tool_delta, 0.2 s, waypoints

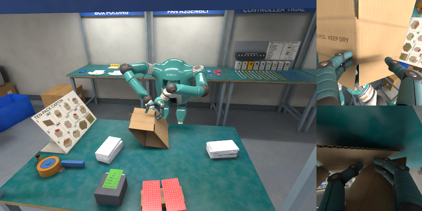R -5 731 1058, 38 66 -65, 87 -2 50, 24, tips 0 -22 145, 12 17 145, -12 21 146. L -49 594 1000, -55 83 -1, -83 -55 -1, 76, tips 0 46 146, 12 -46 147, -12 -47 146. Base. Camera 765, -1 46 89, 100 1 0

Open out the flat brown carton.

R507500506501501500508t500500500i500516506m500501500 L501500504498500500484t500500500i500506500m500507501 B500500500
